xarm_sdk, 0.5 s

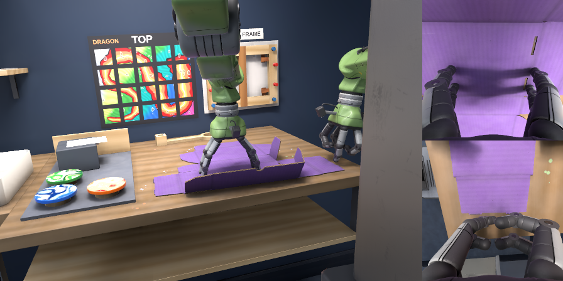R 560 -257 17, 0 20 -98, 100 2 0, 0, tips 1 0 146, 18 11 108, -18 11 108, -18 -11 108. L 582 46 14, 1 0 -100, 0 100 0, 126, tips 18 75 147, 18 -74 147, -18 -74 147, -18 74 147. Base. Camera -223 229 320, 95 -16 -26, -18 -98 -6
right.set_servo_cartesian([560.3, -256.8, 16.8, 179.9, -11.7, 90.9])
right.set_gripper_position(0)
right.move_thumb(0.6, 0.5, 146.3)
right.move_index(18.4, 11.1, 108.2)
right.move_middle(-18.4, 11.3, 108.1)
right.move_ring(-18.4, -11.4, 108.1)
left.set_servo_cartesian([582.0, 46.2, 14.5, -179.9, 0.3, 179.8])
left.set_gripper_position(850)
left.move_thumb(18.3, 74.5, 146.5)
left.move_index(18.4, -73.7, 146.6)
left.move_middle(-18.4, -73.8, 146.7)
left.move_ring(-18.4, 74.2, 146.6)
base.move(0.0, 0.0, 0.0)

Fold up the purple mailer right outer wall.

right.set_servo_cartesian([562.2, -245.9, 25.5, 179.8, -15.4, 90.9])
right.move_thumb(-0.1, -0.4, 147.0)
right.move_index(18.4, 11.0, 108.0)
right.move_middle(-18.4, 11.7, 107.9)
right.move_ring(-18.4, -11.0, 108.6)
left.set_servo_cartesian([576.5, 48.0, -3.0, -180.3, 0.0, 179.6])
left.set_gripper_position(790)
left.move_thumb(18.3, 65.5, 149.5)
left.move_index(18.4, -65.5, 150.3)
left.move_middle(-18.4, -71.9, 148.2)
left.move_ring(-18.4, 70.0, 147.9)
